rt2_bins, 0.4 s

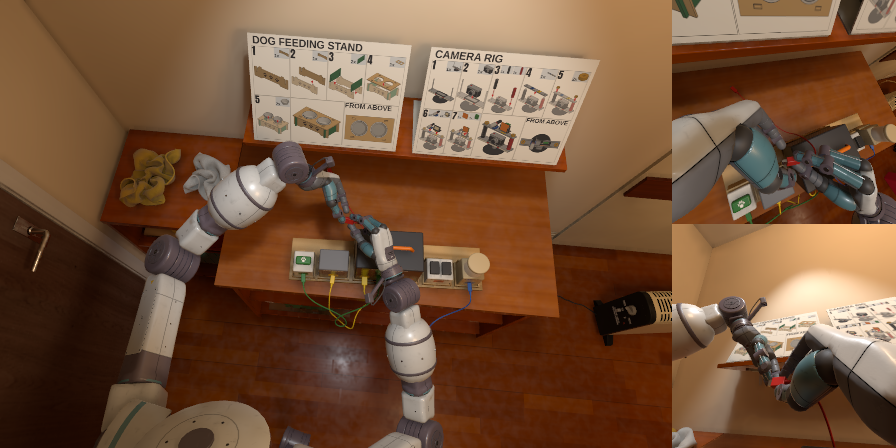R 806 -125 1000, 51 81 -30, 57 -6 82, 3, tips 21 41 152, 24 73 155, 9 56 79. L 823 -86 1014, -50 -59 -63, -78 -1 62, 23, tips 22 -28 153, 22 -88 154, 9 -54 92. Base. Camera 321 -196 2181, 37 9 -93, 27 -96 1

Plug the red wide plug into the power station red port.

0 129 129 130 128 128 128 255 128 128 128 128 128 128 128 128 128 129 153 125 149 116 113 205 128 128 128 128 128 128 128 128 128 128 128 128
